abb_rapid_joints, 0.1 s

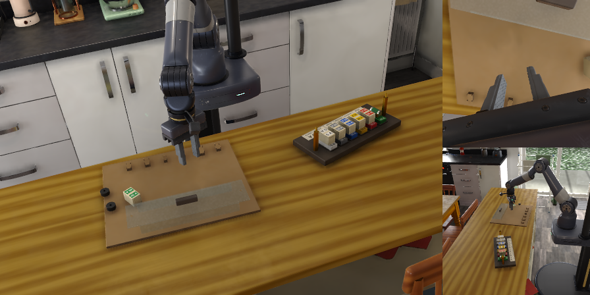R joints 21 46 74 0 60 -46, 542 -186 98, 0 0 -100, 41 -91 0, 36. Torso joints 548. Base. Camera 1523 -341 823, -79 20 -58, 30 95 -9
MoveAbsJ [21.2,46.0,74.3,0.2,59.6,-45.8], vmax, fine, tool0;
g_MoveTo 36.5;
Set_torso [547.8];
Set_base [0.0,0.0,0.0];

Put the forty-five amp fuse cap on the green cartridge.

MoveAbsJ [26.2,49.3,68.5,-0.2,61.8,-51.1], vmax, fine, tool0;
